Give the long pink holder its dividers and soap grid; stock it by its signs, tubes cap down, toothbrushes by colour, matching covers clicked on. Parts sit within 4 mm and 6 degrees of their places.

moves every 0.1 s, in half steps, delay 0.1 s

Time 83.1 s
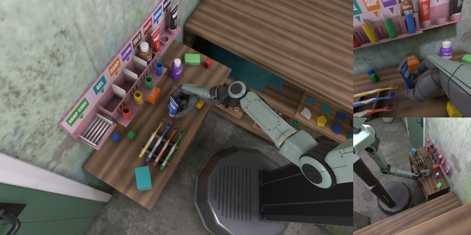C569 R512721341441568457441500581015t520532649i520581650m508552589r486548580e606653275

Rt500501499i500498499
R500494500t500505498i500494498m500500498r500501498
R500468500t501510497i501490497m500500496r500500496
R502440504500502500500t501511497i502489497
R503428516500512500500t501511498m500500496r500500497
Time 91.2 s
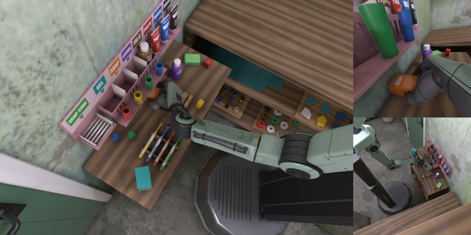C569 R491721358437571531543499591032t520521649i520592650m507553589r486549579e590651280

Rt501517497i502483497m501500496
Rt501519497i502481497m500500496r500500497
Rm500500496r500500497
Rm500500496r500500497
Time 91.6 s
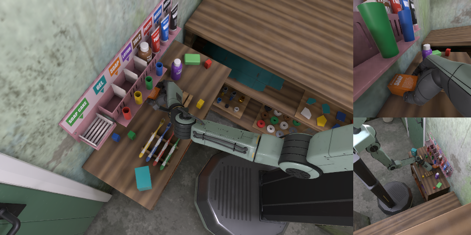C569 R491721358437571531542499591030t520522649i520590650m508553584r486549575e590651280

R502502499t501519496m500500496r500501497
Rm500500496r500501497
hold
Rm500501497r500501497
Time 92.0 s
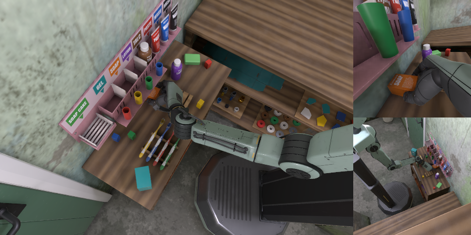C569 R492721358437571531542498591030t520522649i520590650m508553578r486550571e590651279

hold
R500486500
R500458500r500501499
R512438503501498502500
R540438506501492502500
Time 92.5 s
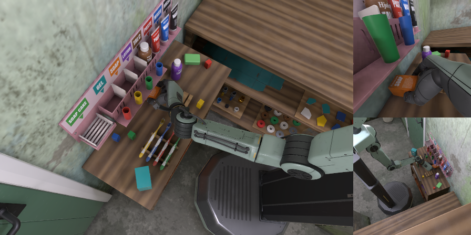C569 R492716358437571531542499591031t519522649i520591650m508554576r486551568e594652278

R570452507500486500500
R589468512498484501500
R594482512501484502500
R585488511501484502500
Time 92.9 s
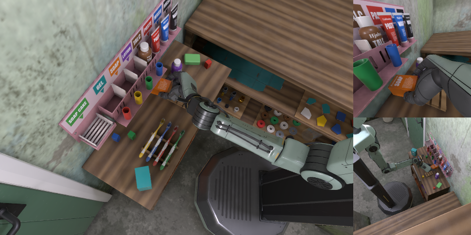C569 R505707359434571524534500594031t519522649i520591650m508554576r486552568e608653272

R576490511501486502500
R565490512502488499500
R554490512502488499500
R548490513500490500500
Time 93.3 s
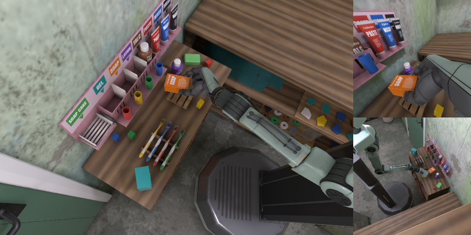C569 R522705361432571516523500597031t519523649i520591650m508554576r486552568e618652262

R548492513500490500500
R548494513500490500500
R545492517500490500500
R543490517500490500500
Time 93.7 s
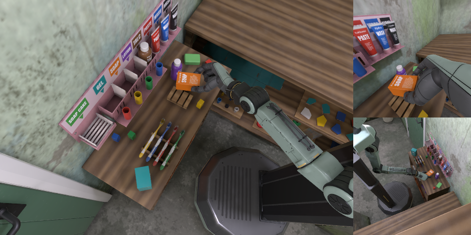C569 R533703364430571511515500599031t519523649i520591650m508554576r486552568e618651256

R543490517500488500500
R544490519500488500500
R551488525500486500500
R558488530500482500500
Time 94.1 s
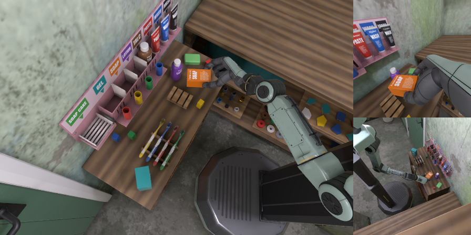C569 R543701368430571504506500600031t519523649i520591650m508554576r486552568e614651255

R553490533500482500500
R532498531500486500500
R514504526500490500500
R500506515
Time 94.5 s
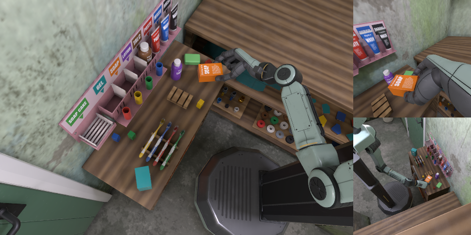C569 R554699374429571495494500600031t519523649i520591650m508554576r486552568e609652262

R495504504
R496502502
R500500500
hold
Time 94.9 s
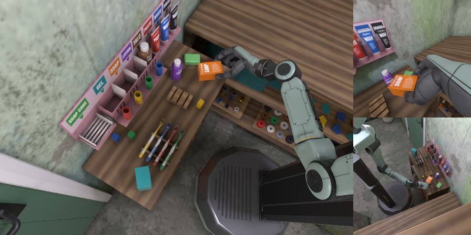C569 R553700376429571494492500600031t519523649i520591650m508554576r486552568e608653265

Rt503518497
R500502500500500504500
R502506499501500511500
R504512498500502515500
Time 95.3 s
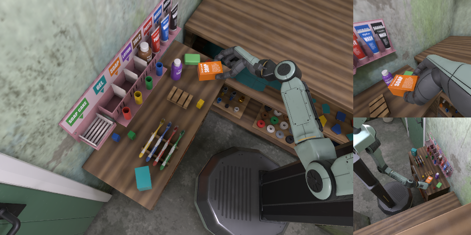C569 R553701376429570494492500600031t520522649i520591650m508554576r486552568e608653265

R504518500
R503530501
R500546500
R499558498
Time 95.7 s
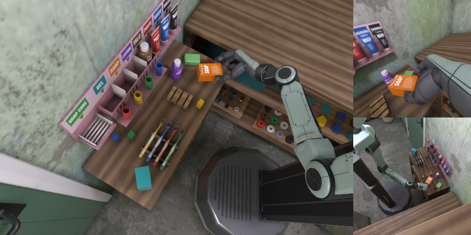C569 R554705376424565495493500600031t520522649i520591650m508554576r486552568e608653266

R500562500
R500556500
R502540499
R502522499
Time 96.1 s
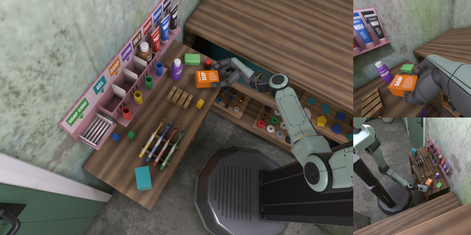C569 R554718376424565495493500600031t520522649i520591650m508554576r486552568e608653270

R500508500
R500502500
hold
hold
Rt501511498i501489498
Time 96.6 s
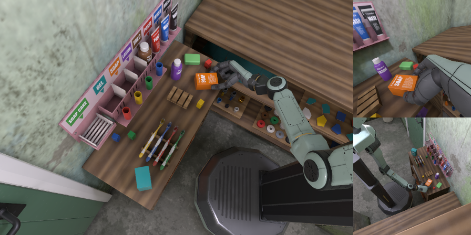C569 R554721376424565495493500600031t520522649i520591650m508554576r486552568e608653271

Rt500502500i500498500
Rt500499500i500501500
hold
Rt501500500i500501500
Rt501500500i500501500
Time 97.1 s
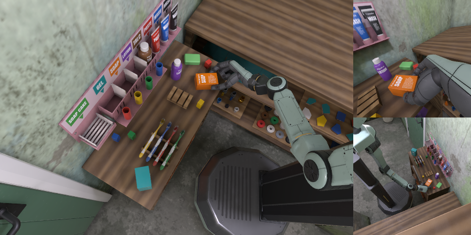C569 R554721376424565495493500600034t520520649i519593650m508554576r486552568e608653271

Rt500496500i500504500
Rt500493500i500506500m500499505r500498505
Rt500494500i500504500m500500507r500499506
Rt500498500m500500507r500499506
R504492500m500500507r500499506
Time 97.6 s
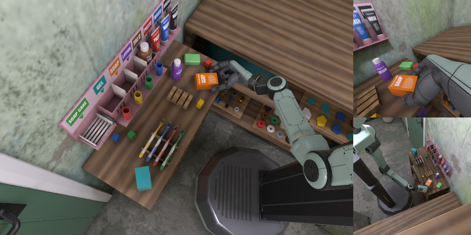C569 R554721376424565495493500600043t520514649i519598650m508553582r486550573e608653271

R513470500m500499506r500499505
R513458500500500496500r500499504
R499464498501500482500m500500502
R483476497502498471500i500499500
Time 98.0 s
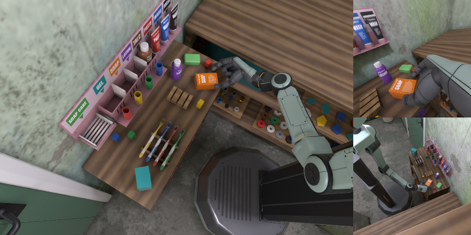C569 R556715377426567495493500600042t520514649i519598650m508552588r486549579e608653269

R475484498504498465500m500500501r500500501
R471492500504500465500
R471496498502500466500
R471494498502500466500
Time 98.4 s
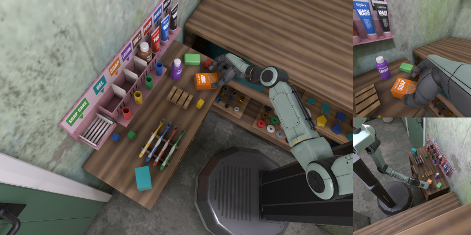C569 R551713376446584496492500600041t520514649i519597650m508552590r486549580e609653266

R471494500503500463500
R469496499502500462500
R468498497502498462500
R468498497504498461500
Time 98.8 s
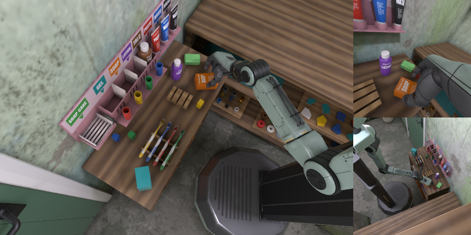C569 R545712376472596498492500600041t520514649i519597650m508552590r486549580e609653270

R469498499504500461500
R469498499503500463500
R469498499503498463500
R468498497502498462500
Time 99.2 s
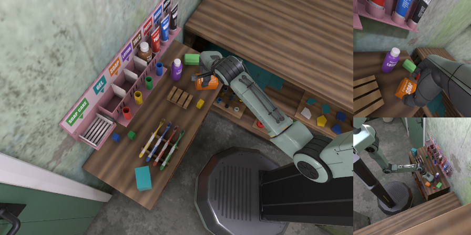C569 R540712375500600500492500600041t520514649i519597650m508552590r486549580e603652278

R472498497501500469500
R478500499501500478500
R488500499500500485500
R495500498500500491500
